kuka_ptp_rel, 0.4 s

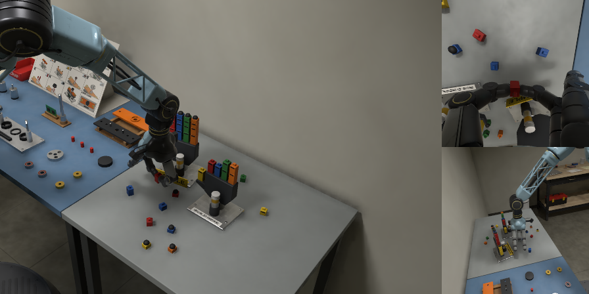R joints 43 41 47 115 -41 43 -84, 644 -50 77, 0 4 -100, -39 92 4, 11, tips 0 -20 157, 30 108 171, 0 15 159, -30 111 168. Torso joints 450. Base. Camera 399 -1164 1022, 30 76 -58, 94 -32 7

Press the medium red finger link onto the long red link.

PTP_REL {A1 2.07, A2 -3.25, A3 -2.70, A4 -6.65, A5 8.79, A6 4.58, A7 13.13}
GRIP(0.3)
SET_ring({ring_x 0.0, ring_y -8.6, ring_z 5.3})
